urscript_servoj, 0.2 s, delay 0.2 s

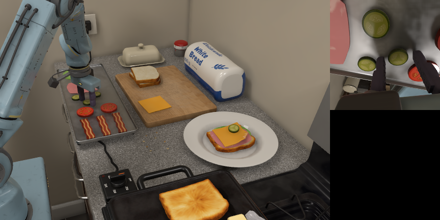R joints -25 34 37 113 -43 49 38, 337 370 33, 0 1 -100, 50 -86 -1, 43. Torso joints 524. Base. Camera 226 -695 626, 30 80 -52, 94 -35 1
servoj([-0.4441, 0.5971, 0.6529, 1.9720, -0.7541, 0.8597, 0.6612])
rq_move(101)
set_torso([0.524])
set_base([0.000, 0.000, 0.0000])

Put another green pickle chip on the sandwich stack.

servoj([-0.4314, 0.5973, 0.6472, 1.9830, -0.7546, 0.8442, 0.6563])
